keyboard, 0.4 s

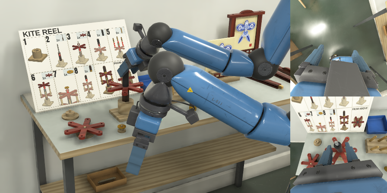R -53 505 1390, -45 71 55, 78 1 63, 42. L -10 521 863, -26 97 5, 17 0 99, 94. Base. Camera 675, 0 40 92, 100 -1 0

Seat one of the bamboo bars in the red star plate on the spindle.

R> d59 r8 w6 k1 e3 l1 x14
